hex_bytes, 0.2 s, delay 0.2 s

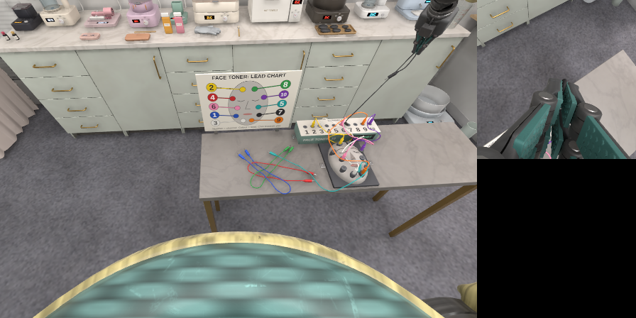R 645 399 798, 36 87 34, 70 0 -72, 3. Base. Camera 810, 0 80 60, 100 0 0

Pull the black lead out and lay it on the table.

803805805800800800FFF800800800
